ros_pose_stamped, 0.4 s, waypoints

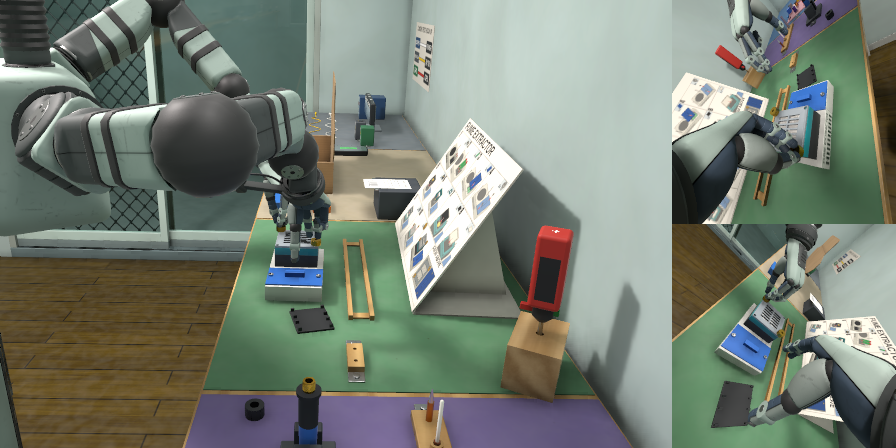R 395 -225 130, 1 0 -100, 72 69 1, 81, tips 13 -10 103, 20 90 104, 5 90 105, -8 34 55. L 447 -24 96, 0 0 -100, -27 96 0, 3, tips 13 -32 105, 20 -47 106, 5 -47 105, -8 -34 55. Base. Camera -9 -966 495, 49 79 -36, 85 -52 3
right_pose: {position: {x: 0.3950, y: -0.2251, z: 0.1304}, orientation: {x: 0.392, y: 0.920, z: 0.004, w: 0.002}}
right_gripper: {position: 0.0806}
right_thumb: {thumb_x: 0.0125, thumb_y: -0.0103, thumb_z: 0.1030}
right_index: {index_x: 0.0201, index_y: 0.0896, index_z: 0.1041}
right_middle: {middle_x: 0.0054, middle_y: 0.0895, middle_z: 0.1048}
right_ring: {ring_x: -0.0085, ring_y: 0.0339, ring_z: 0.0551}
left_pose: {position: {x: 0.4470, y: -0.0244, z: 0.0956}, orientation: {x: -0.138, y: 0.990, z: 0.002, w: 0.000}}
left_gripper: {position: 0.0026}
left_thumb: {thumb_x: 0.0128, thumb_y: -0.0319, thumb_z: 0.1046}
left_index: {index_x: 0.0202, index_y: -0.0473, index_z: 0.1057}
left_middle: {middle_x: 0.0054, middle_y: -0.0470, middle_z: 0.1054}
left_ring: {ring_x: -0.0083, ring_y: -0.0339, ring_z: 0.0553}
base: {forward: 0.0000, left: 0.0000, turn_left: 0.000}

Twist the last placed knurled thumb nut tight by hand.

right_pose: {position: {x: 0.3943, y: -0.2251, z: 0.1298}, orientation: {x: 0.392, y: 0.920, z: 0.003, w: 0.002}}
right_thumb: {thumb_x: 0.0126, thumb_y: -0.0103, thumb_z: 0.1029}
right_index: {index_x: 0.0201, index_y: 0.0905, index_z: 0.1035}
right_middle: {middle_x: 0.0053, middle_y: 0.0897, middle_z: 0.1048}
right_ring: {ring_x: -0.0084, ring_y: 0.0339, ring_z: 0.0552}
left_pose: {position: {x: 0.4466, y: -0.0246, z: 0.0801}, orientation: {x: -0.243, y: 0.970, z: -0.003, w: 0.003}}
left_thumb: {thumb_x: 0.0124, thumb_y: -0.0320, thumb_z: 0.1049}
left_index: {index_x: 0.0202, index_y: -0.0467, index_z: 0.1056}
left_middle: {middle_x: 0.0055, middle_y: -0.0468, middle_z: 0.1047}
left_ring: {ring_x: -0.0083, ring_y: -0.0339, ring_z: 0.0554}
base: {forward: -0.0002, left: 0.0000, turn_left: 0.000}
